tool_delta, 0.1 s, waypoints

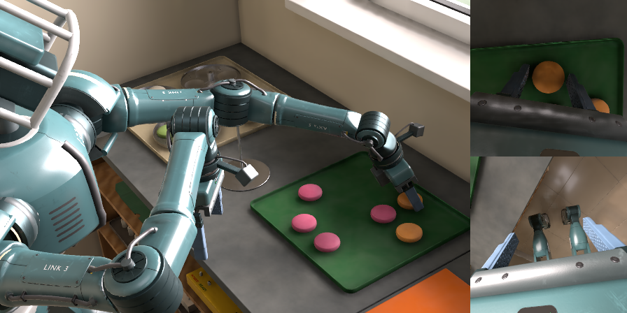R -118 830 1025, 0 100 0, -19 0 -98, 110. L 292 1038 1349, 41 91 9, 25 -1 -97, 64. Base. Camera 1824, -5 55 83, 100 9 0

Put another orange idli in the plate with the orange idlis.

R500500500 L500500499500500500487 B500500500
